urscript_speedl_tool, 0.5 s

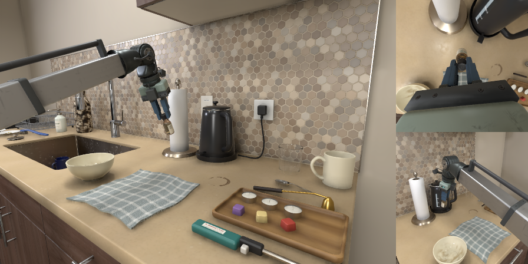R -128 89 823, 24 92 30, 97 -19 -18, 23. Camera 291, 0 19 98, 100 2 0

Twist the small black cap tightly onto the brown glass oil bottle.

speedl(in_tool([-0.150, 0.203, -0.020, -0.13, 0.07, 0.25]), a=5)
rq_move(255)
